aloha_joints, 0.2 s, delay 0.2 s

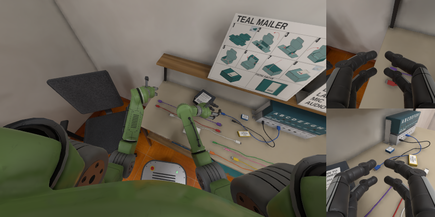R joints -23 -28 59 70 74 116 -51, 491 -275 141, 36 -85 -38, -91 -40 3, 13, tips 18 -15 146, 18 14 146, -18 14 146, -18 -14 147. L joints -7 -26 54 92 151 87 -110, 584 157 161, 74 -2 -67, -2 -100 1, 13, tips 18 15 146, 18 -14 147, -18 -14 147, -18 14 147. Torso joints 702. Base. Camera 100 9 733, 52 7 -85, 13 -99 0
[-0.114, -0.452, 0.945, 1.614, 2.632, 1.510, -1.921, 0.10, 0.018, 0.015, 0.146, 0.018, -0.014, 0.147, -0.018, -0.014, 0.147, -0.018, 0.014, 0.147, -0.401, -0.483, 1.026, 1.227, 1.287, 2.018, -0.888, 0.10, 0.018, -0.015, 0.146, 0.018, 0.014, 0.146, -0.018, 0.014, 0.146, -0.018, -0.014, 0.147, 0.702, 0.000, 0.000, 0.000]

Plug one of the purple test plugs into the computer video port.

[-0.114, -0.452, 0.945, 1.614, 2.632, 1.510, -1.921, 0.10, 0.018, 0.015, 0.147, 0.018, -0.015, 0.147, -0.018, -0.015, 0.147, -0.018, 0.015, 0.147, -0.312, -0.274, 0.976, 0.982, 1.101, 2.284, -0.881, 0.10, 0.018, -0.015, 0.146, 0.018, 0.014, 0.146, -0.018, 0.014, 0.146, -0.018, -0.014, 0.147, 0.702, 0.000, 0.000, 0.000]
